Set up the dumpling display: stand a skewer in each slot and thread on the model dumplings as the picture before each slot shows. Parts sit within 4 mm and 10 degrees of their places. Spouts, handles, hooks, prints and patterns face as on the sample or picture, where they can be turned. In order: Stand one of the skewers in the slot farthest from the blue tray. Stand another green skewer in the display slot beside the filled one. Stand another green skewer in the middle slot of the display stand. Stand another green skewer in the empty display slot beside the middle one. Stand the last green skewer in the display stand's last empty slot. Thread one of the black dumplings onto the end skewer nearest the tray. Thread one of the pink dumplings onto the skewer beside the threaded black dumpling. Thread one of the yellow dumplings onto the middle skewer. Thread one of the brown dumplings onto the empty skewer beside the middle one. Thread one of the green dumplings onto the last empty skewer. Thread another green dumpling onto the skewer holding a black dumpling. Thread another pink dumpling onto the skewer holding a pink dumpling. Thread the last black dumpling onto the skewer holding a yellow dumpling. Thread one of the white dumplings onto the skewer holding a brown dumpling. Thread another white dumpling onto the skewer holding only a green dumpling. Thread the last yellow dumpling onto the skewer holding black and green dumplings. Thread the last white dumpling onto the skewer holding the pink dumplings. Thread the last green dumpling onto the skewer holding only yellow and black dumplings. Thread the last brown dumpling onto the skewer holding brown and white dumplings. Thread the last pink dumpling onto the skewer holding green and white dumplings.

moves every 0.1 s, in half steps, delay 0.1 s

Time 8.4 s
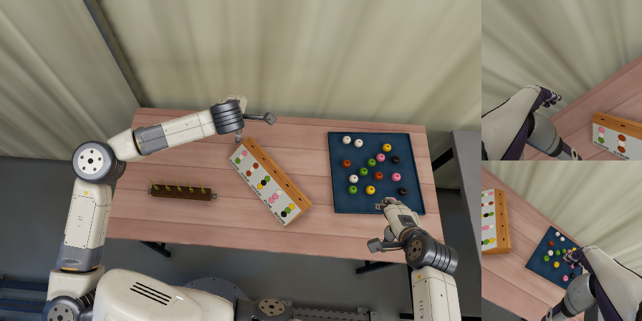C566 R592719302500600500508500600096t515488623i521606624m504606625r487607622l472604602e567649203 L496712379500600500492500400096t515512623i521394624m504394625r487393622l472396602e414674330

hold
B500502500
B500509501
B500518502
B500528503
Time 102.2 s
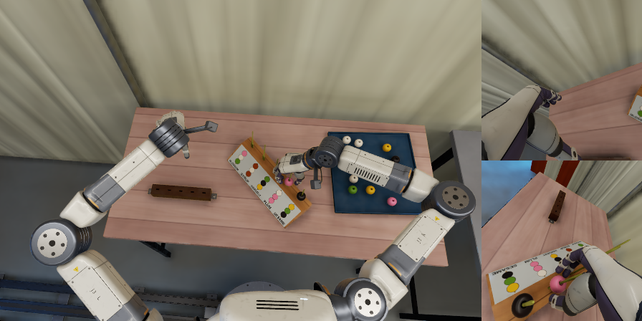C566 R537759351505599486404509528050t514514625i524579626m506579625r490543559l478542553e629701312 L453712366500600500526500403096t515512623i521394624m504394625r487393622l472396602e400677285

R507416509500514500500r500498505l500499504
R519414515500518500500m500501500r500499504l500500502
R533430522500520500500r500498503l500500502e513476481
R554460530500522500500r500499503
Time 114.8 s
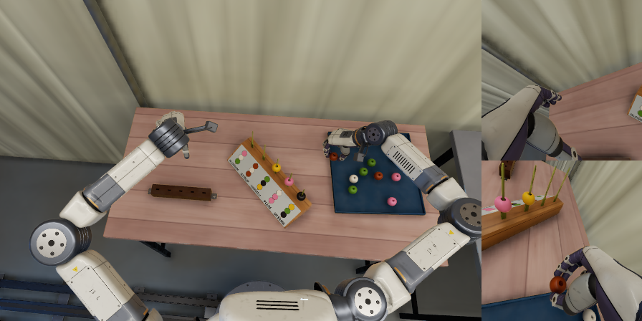C566 R574763377501599485416509554025t514523624i524563626m506563626r490540563l479540557e634701304 L453712366500600500526500403096t515512623i521394624m504394625r487393622l472396602e400677285

R402444501500484502500m500497499r500500497l500500498
R402446501500486500500t501509499r500501498l500500498
R402446501500484500500r500501498l500500498
R402446501500484500500i499495498
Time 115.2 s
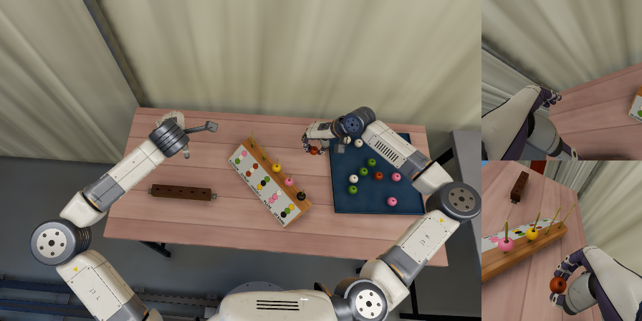C566 R554751377503599485411509544025t514523625i524563626m506562625r491541560l479540554e626697314 L453712366500600500526500403096t515512623i521394624m504394625r487393622l472396602e400677285

R402448501500484500500t502509498i499494498r499501498l500501499e442476550
R402448501500486500500l500501499e437472550
R402446501500484502500e433468546
R408450502500484502500r500501499e433476542
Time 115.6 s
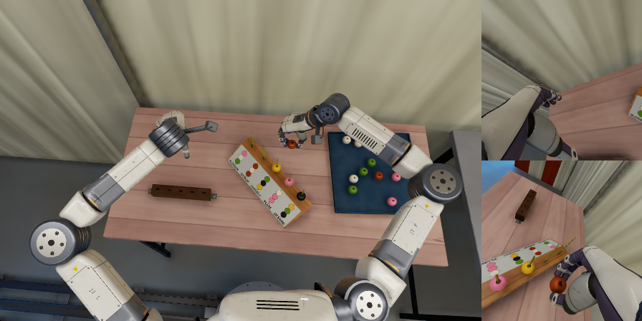C566 R533740377505599486406509534024t515523625i524563626m506562625r490542558l478541553e613692325 L453712366500600500526500403096t515512623i521394624m504394625r487393622l472396602e400677285

R414452502500486500500t501510498l500500499e431476537
R434464502500490500500r500501499
R458476499500492500500
R480488499l500501499
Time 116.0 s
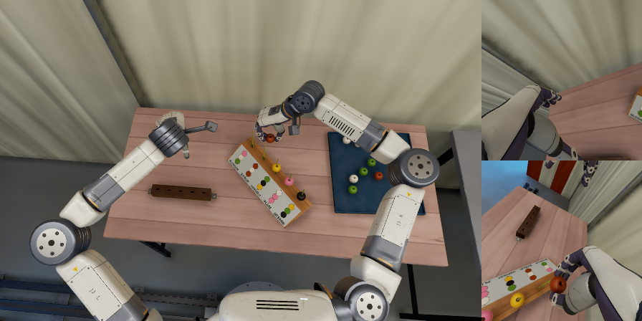C566 R517731378506599486403509525024t515523625i524563626m506562625r490543557l478541552e601688331 L453712366500600500526500403096t515512623i521394624m504394625r487393622l472396602e400677285

Rr500500499
Ri499493498
hold
R500504500
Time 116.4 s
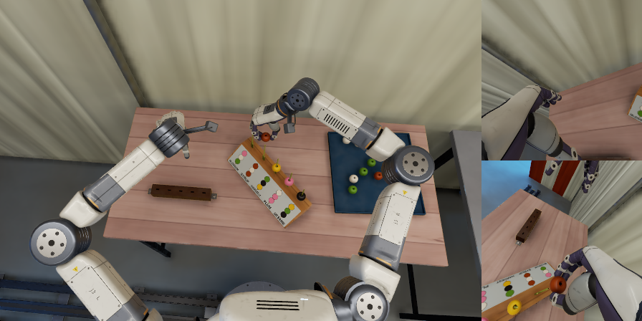C566 R516730378506599486403509523024t514523625i524563626m506562625r490543556l478542551e601688331 L454712366500600500526500403096t515512623i521394624m504394625r487393622l472396602e400677285

R500514498
R502526496
R502532496
R500530498
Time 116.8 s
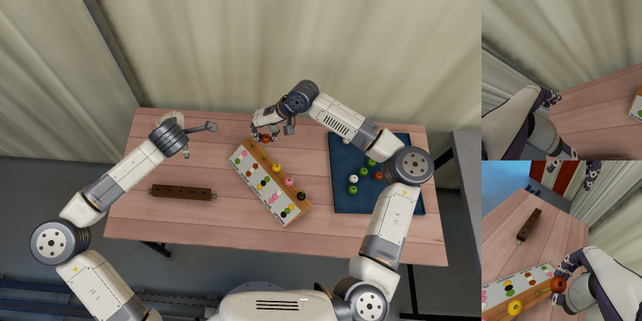C566 R516734377506599486403509523024t514523625i524563626m506562625r490543556l478542551e601690331 L453712366500600500526500403096t515512623i521394624m504394625r487393622l472396602e400677285

R500528500
R500528500
R500532500
R500540500
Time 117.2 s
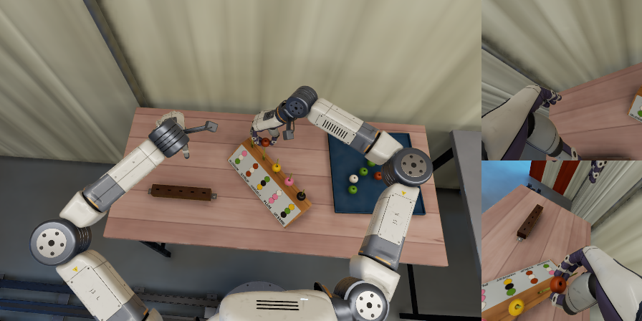C566 R516740377506599486403509523024t514523625i524563626m506562625r490543556l478542551e602693331 L453712366500600500526500403096t515512623i521394624m504394625r487393622l472396602e400677285

R500554502e502516500
R500570502
R500574500
R500568500
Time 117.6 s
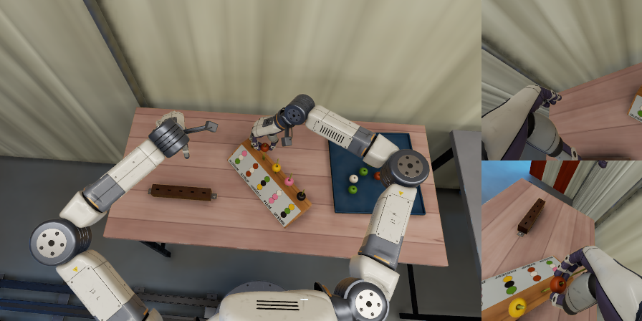C566 R516752377506599486403509523024t514523625i524563626m506562625r490543556l478542551e602698332 L453712366500600500526500403096t515512623i521394624m504394625r487393622l472396602e400677285

R500550500
R500534500
R500518500
hold
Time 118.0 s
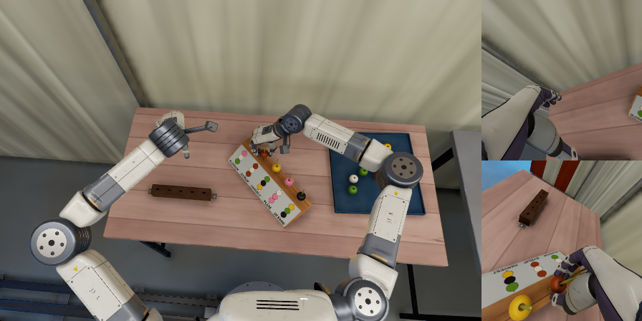C566 R516762377506599486403509523024t514523625i524563626m506562625r490543556l478542551e601702332 L453712366500600500526500403096t515512623i521394624m504394625r487393622l472396602e400677285

hold
hold
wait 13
Rt503510498r500501499
hold
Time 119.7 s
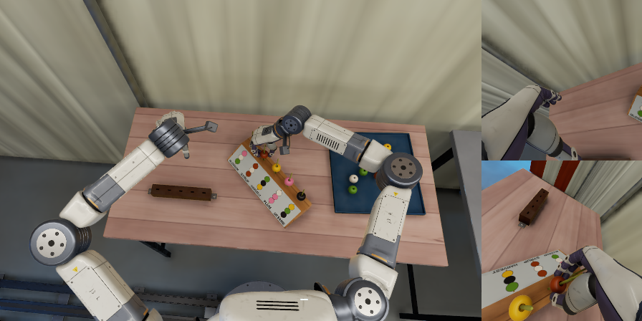C566 R516762377506599486403509523024t515523625i524563626m506562625r490543556l478542551e601702332 L453712366500600500526500403096t515512623i521394624m504394625r487393622l472396602e400677285

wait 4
Rt500507499i499495499m500499500
Rt500502500i500499500
Rt500498500i500502500m500502500
Rt500496500i500504500m500504500
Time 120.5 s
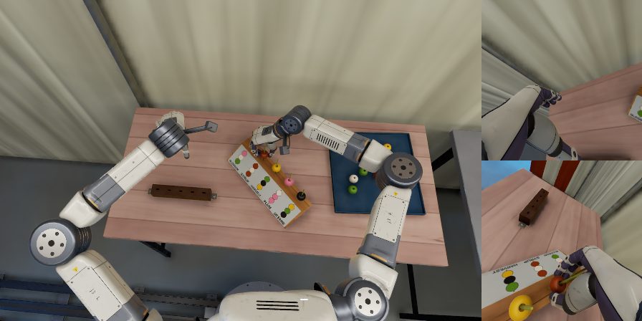C566 R516762377506599486403509523025t516523625i524563626m506562626r490543556l478542551e601702332 L453712366500600500526500403096t515512623i521394624m504394625r487393622l472396602e400677285

Rt500494500i500509500m500510500r500499501l500500501
Ri500510500m500510500r500498504l501498503
Rt500500499i500506500l501497504
Rt500502500r500498506l500499503
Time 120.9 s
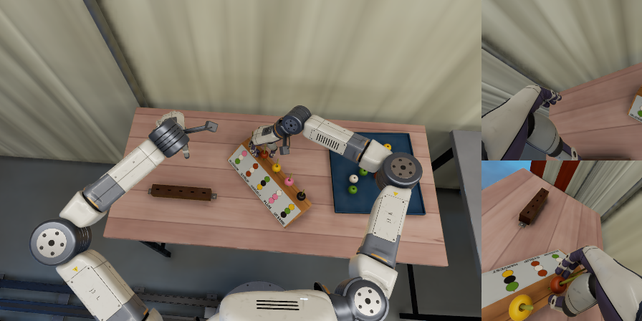C566 R516762377506599486403509523040t515517625i524573626m506572625r490542558l478541553e601702332 L453712366500600500526500403096t515512623i521394624m504394625r487393622l472396602e400677285

R500494500t500503500r500500504l500499502
R500478500r500500504l500500502
R504460502500504500500r500500503e508474495
R514440507500514500500l501500502
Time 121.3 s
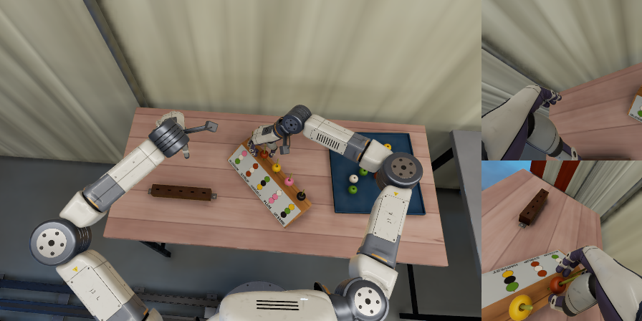C566 R516759377506599486403509524039t516520625i524573626m506574625r490541563l478539556e602699332 L453712366500600500526500403096t515512623i521394624m504394625r487393622l472396602e400677285

R529434514500524500500r500500502
R551440523500530500500r500500502l500500502
R572458531500532500500l500500502
R592480532500530500500e552488465
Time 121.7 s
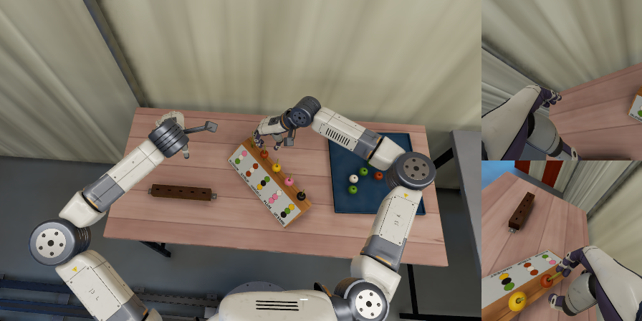C566 R523747381503599485409509540039t516520625i524573626m506574625r490541566l478539558e609694327 L453712366500600500526500403096t515512623i521394624m504394625r487393622l472396602e400677285

R602500529500526500500
R605516521500524500500
R602526511500520500500
R602534503500518498500
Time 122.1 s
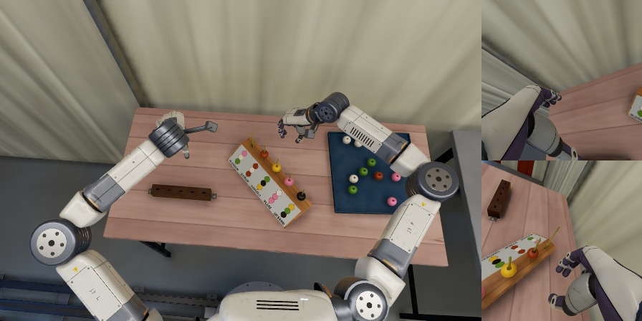C566 R544747386500599485418509557039t516520625i524573626m506574625r490541566l478539559e621696319 L453712366500600500526500403096t515512623i521394624m504394625r487393622l472396602e400677285

R603536495500516498500e551512451
R601538489500514500500e550512449
R599538483500512500500e548512445
R596540476500510500500
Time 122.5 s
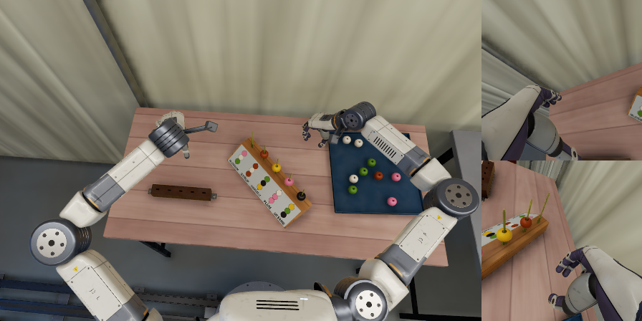C566 R566755385498599485425509566039t516520625i524573626m506574625r490541566l478539559e631698308 L453712366500600500526500403096t515512623i521394624m504394625r487393622l472396602e400677285

R596540472500510500500
R594540470500510500500
R594538468500510500500
R595538464500508498500
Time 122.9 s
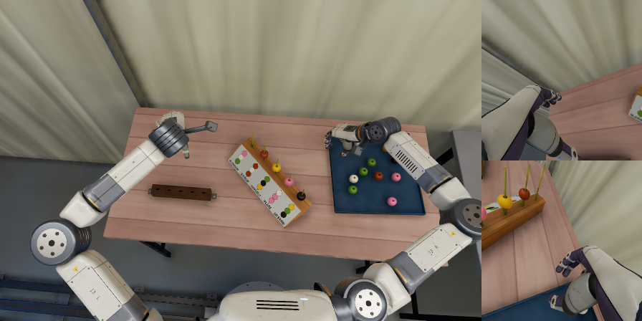C566 R586763379497599486430508571039t516520625i524573626m506574625r490541566l478539559e640702295 L453712366500600500526500403096t515512623i521394624m504394625r487393622l472396602e400677285

R593536462500508500500
R587532462500506500500
R576528467500506500500
R556520476
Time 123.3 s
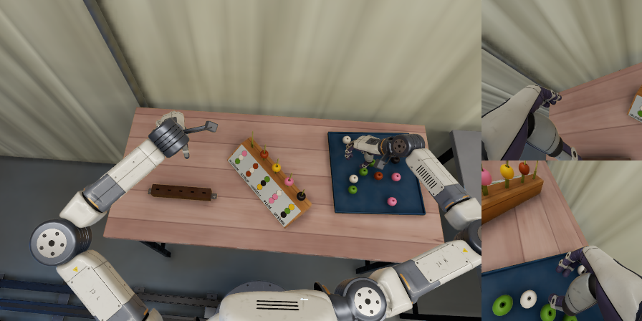C566 R604770371496599486434508575039t516520625i524573626m506574625r490541566l478539559e645703284 L453712366500600500526500403096t515512623i521394624m504394625r487393622l472396602e400677285

R535514482
R517506493
hold
hold
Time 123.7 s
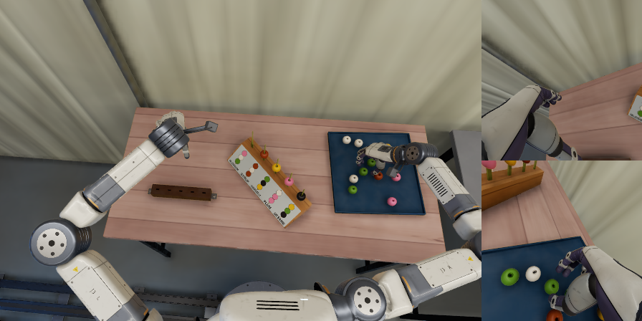C566 R611773368496599486435508575039t516520625i524573626m506574625r490541566l478539559e646703281 L453712366500600500526500403096t515512623i521394624m504394625r487393622l472396602e400677285

R500510500
R500522500
R500534500
R498536500500502500500
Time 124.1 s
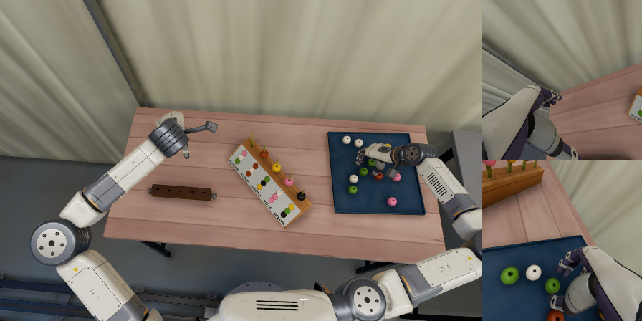C566 R611776368496599486435508575039t516520625i524573626m506574625r490541566l478539559e646704282 L453712366500600500526500403096t515512623i521394624m504394625r487393622l472396602e400677285

R498532500
R500526500
R500514500
hold
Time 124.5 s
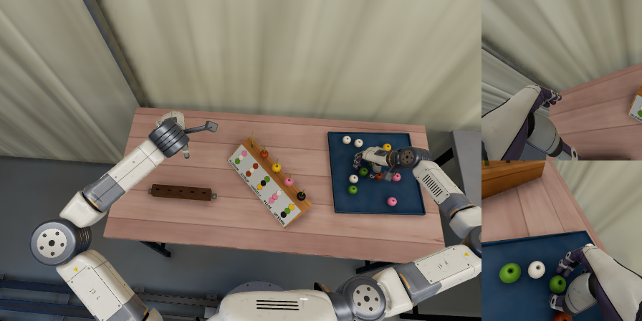C566 R611782368496599486436508576039t516520625i524573626m506574625r490541566l478539559e645704284 L453712366500600500526500403096t515512623i521394624m504394625r487393622l472396602e400677285

hold
hold
Rt499506500i500493500m500495500
hold
Rt500506500i500493500m500495500
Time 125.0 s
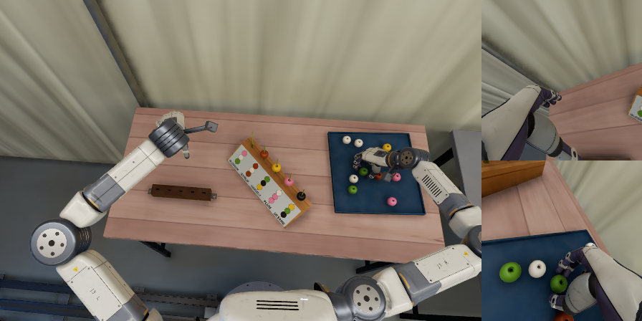C566 R611782368496599486436508576030t515524625i524568626m506570625r490541566l478539559e645704284 L453712366500600500526500403096t515512623i521394624m504394625r487393622l472396602e400677285

Rt500505500i500493500m500495500
Rt500501500i500498500m500495500
Rm500495500
Rt501504499i499495499m500499500
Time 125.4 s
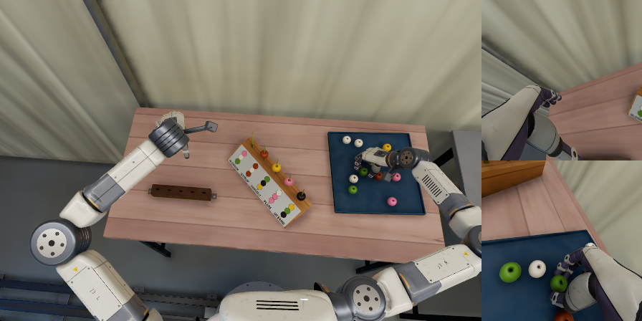C566 R611782368496599486436508576027t515524625i524566626m506566626r490541566l478539559e645704284 L453712366500600500526500403096t515512623i521394624m504394625r487393622l472396602e400677285

Rt501510498i499493498m500499499r500500498l500500499
Rr500500497l501500497
Rm500498499
R500492500500498500500r500500497
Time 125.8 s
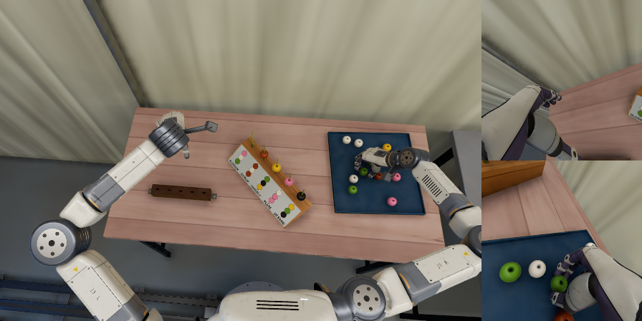C566 R611782368496599486436508576025t514525625i524564626m506566625r490541564l479539557e645704284 L453712366500600500526500403096t515512623i521394624m504394625r487393622l472396602e400677285

R498478500500496500500m500497499r500500497l500500498
R484462503500492500500
R461454507498486498500t502510498r500500497l500501498
R433448516500482500500r500500497l500501498
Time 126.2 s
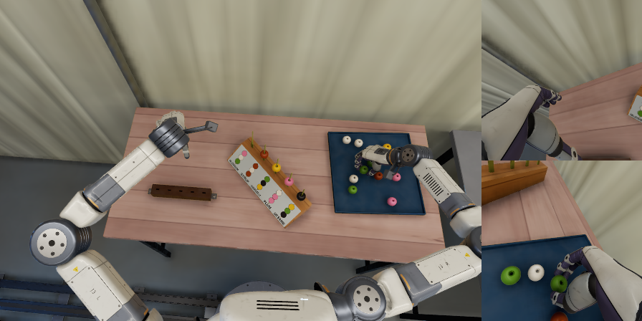C566 R607775369497599486431509572025t514525625i524564626m506566625r490541561l479540555e645704284 L454712366500600500526500403096t515512623i521394624m504394625r487393622l472396602e400677285

R412450520500480500500
R402450521500480500500r500501498e481490551
R398452521500482500500l500501499e476486557
R398454521500484500500e470486556
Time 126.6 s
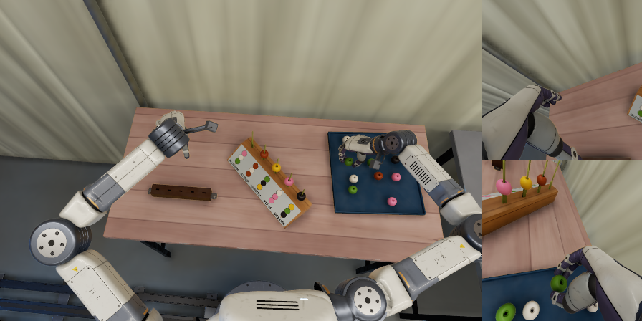C566 R588765373500599486422509562025t515526625i524565626m506566625r490541558l479541553e641702294 L453711366500600500526500403096t515512623i521394624m504394625r487393622l472396602e400676285

R400456521498484500500t501511498r499501499l500501499e464488558
R398454523500484500500i499493499e460486561
R396456523500486502500m500497499r499501499e456482561
R396456521500486502500i499493498r500501499l500500499
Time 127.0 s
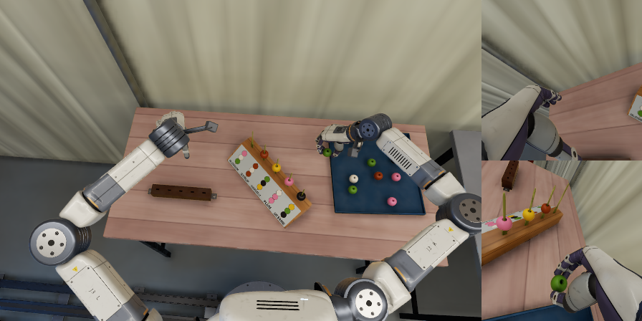C566 R567756378501599485415509553025t514526625i525565626m507566625r490542557l478542552e633699306 L453712366500600500526500403096t515512623i521394624m504394625r487393622l472396602e400677285

R398456521500486500500m500496499
R400458521500486500500r500501499
R398458521500484500500
R398458521500484500500e428476557
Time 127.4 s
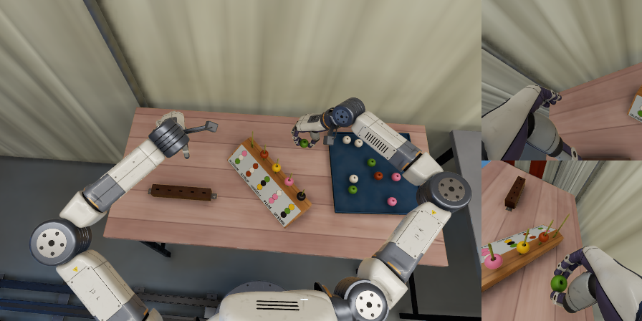C566 R546747382503599485410509543024t514526625i525564626m507566625r490543556l478542551e620695319 L453712366500600500526500403096t515512623i521394624m504394625r487393622l472396602e400677285

R396456523502486500500t503511497m499496498e420474557
R396456523502486500500e416474550
R396458521500484500500
R400458521500484502500
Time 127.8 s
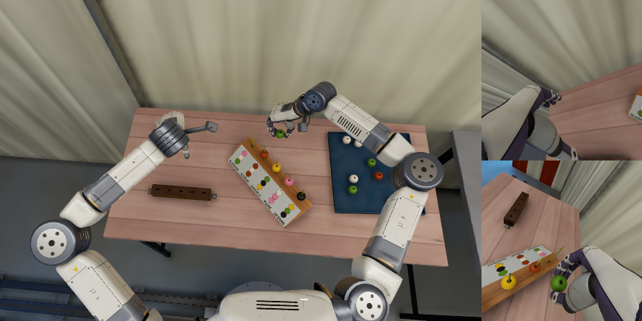C566 R524738387505599486406509533024t515526625i525565626m506565625r490543556l478542551e602690330 L453712366500600500526500403096t515512623i521394624m504394625r487393622l472396602e400677285

R406462520500486502500
R423468517500488500500
R443476510500490500500
R468486506
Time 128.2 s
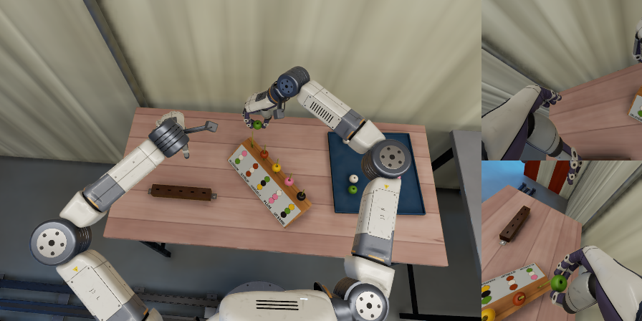C566 R507731390506599486403509524024t515526625i525565626m506565625r490543556l478542551e586689336 L453712366500600500526500403096t515512623i521394624m504394625r487393622l472396602e400677285

R486494503502498500500
hold
hold
hold
